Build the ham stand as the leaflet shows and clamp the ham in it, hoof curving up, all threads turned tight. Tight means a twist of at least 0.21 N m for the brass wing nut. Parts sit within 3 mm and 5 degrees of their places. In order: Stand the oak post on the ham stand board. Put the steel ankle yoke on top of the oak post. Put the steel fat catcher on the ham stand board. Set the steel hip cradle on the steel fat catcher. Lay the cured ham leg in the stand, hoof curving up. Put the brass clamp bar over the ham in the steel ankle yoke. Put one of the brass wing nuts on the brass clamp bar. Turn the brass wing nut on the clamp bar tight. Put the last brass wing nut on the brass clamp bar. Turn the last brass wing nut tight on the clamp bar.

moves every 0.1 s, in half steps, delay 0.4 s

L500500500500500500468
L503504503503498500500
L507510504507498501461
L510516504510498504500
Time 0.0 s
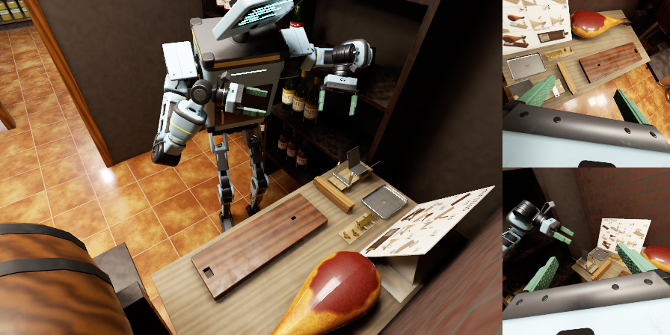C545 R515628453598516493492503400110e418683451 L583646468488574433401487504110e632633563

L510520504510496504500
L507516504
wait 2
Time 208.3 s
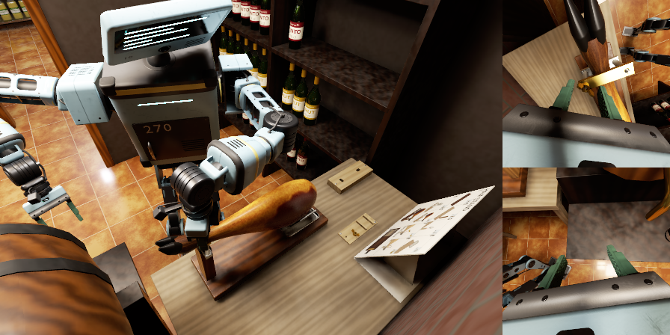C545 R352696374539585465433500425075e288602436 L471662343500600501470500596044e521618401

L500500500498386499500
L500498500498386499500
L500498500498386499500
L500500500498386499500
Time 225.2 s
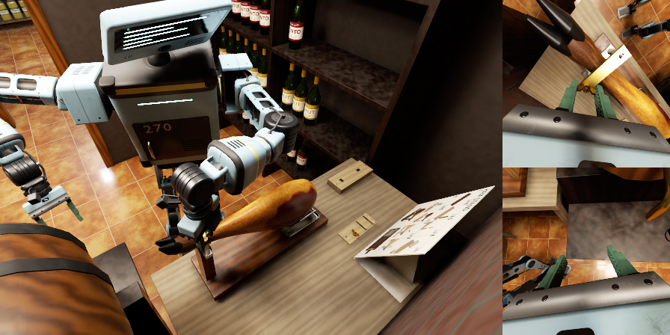C545 R352696374539585465433500425075e288602436 L471663343500600499540501592034e521618402

L500500500500470500500
L500500500500422500500
L500500500498390499500
L500500500498382499500
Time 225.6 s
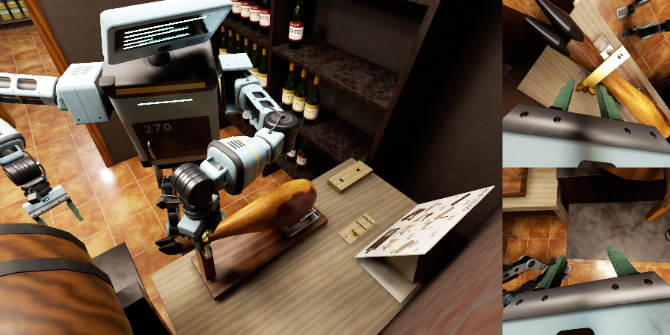C545 R352696374539585465433500425075e288602436 L471663343500600500540500592044e521618401

L498500499498382499500e502492501
L500500500499384502500
L500500500499384502500
L500498500500382500500
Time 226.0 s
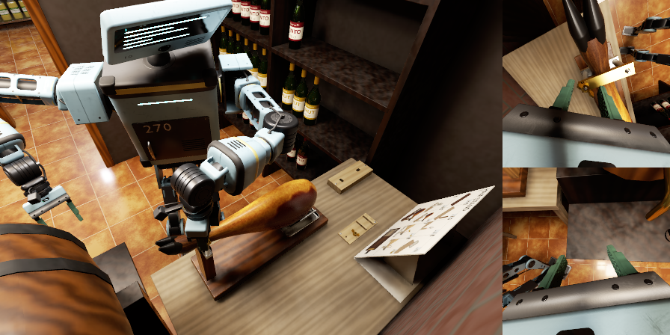C545 R352696374539585465433500425075e288602436 L471663343500600500481500598044e521618401

L500500500500384500500
L500500500498386499500
L500500500498386499500
L500500500500386500500
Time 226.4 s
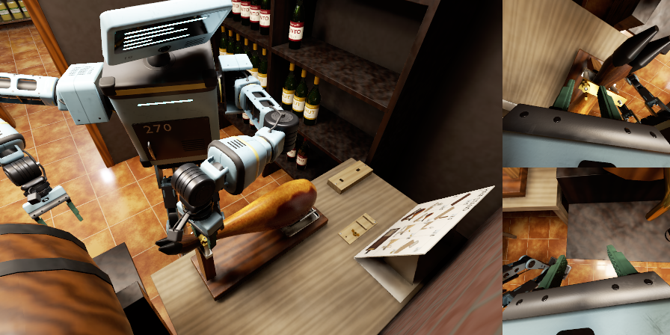C545 R352696374539585465433500425075e288602436 L471663343499600500412499548044e521617402

L500500500500386500500
L501500498500386500500
L500500500500388500500
L500500500500386500500
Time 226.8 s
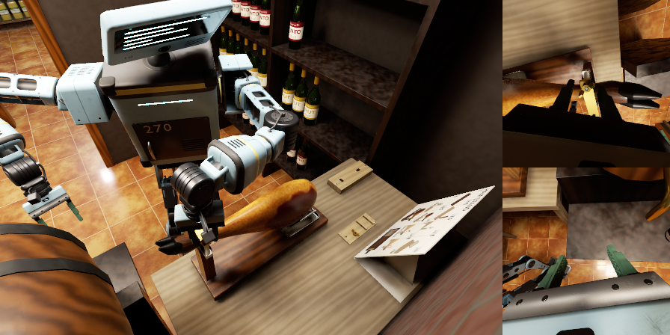C545 R352696374539585465433500425075e288602436 L471663343500600500406500465044e521617402

L500500500498386499500e499490502
L500500500498386499500
L500500500500396500500
L500502500502434501500
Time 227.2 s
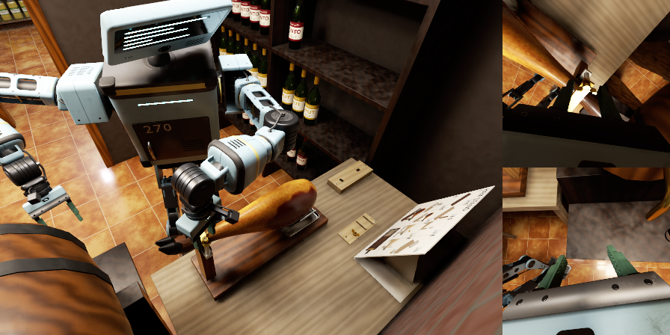C545 R352696374539585465433500425075e288602436 L471663343499600500464500407044e521617402

L500500500500476500460
L500500500500496500460
L500500500500500500460
hold
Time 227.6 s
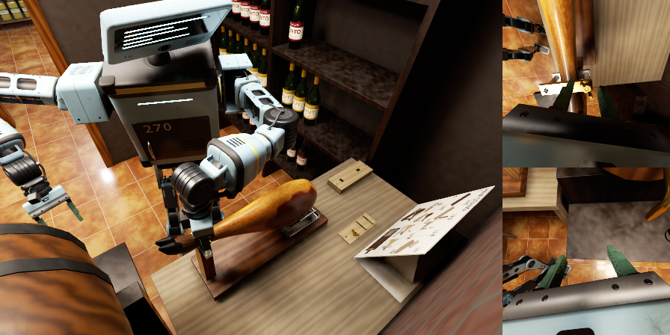C545 R352696374539585465433500425075e288602436 L471663343500600500541500409044e521615402

hold
hold
L499500502500508500500
L499500502500548500500
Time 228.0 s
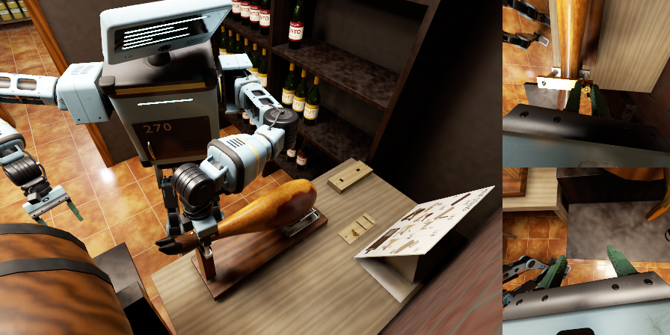C545 R352696374539585465433500425075e288602436 L471663343500600500545500411013e521615402

L500500500500590500500
L500500500502610501500
L499500502502614501500
L499500502502614501500
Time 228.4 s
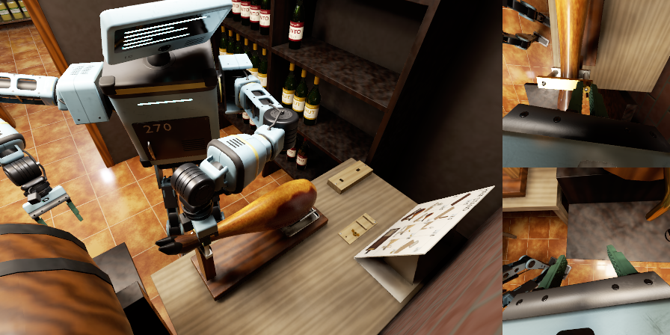C545 R352696374539585465433500425075e288602436 L471663343500600500539500408013e521615402

L500500503502614501500
L500500503502614501500
L500500503501614498500
L499500502501614498500
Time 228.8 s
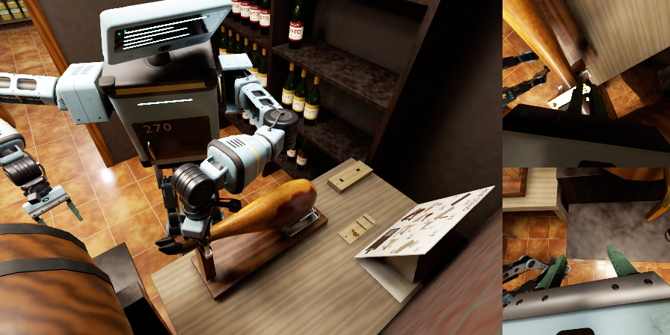C545 R352696374539585465433500425075e288602436 L471663343500600500451499413013e521616402

L502500501503606500500
L502500501503566500500
L500500503501524498500
L500500503
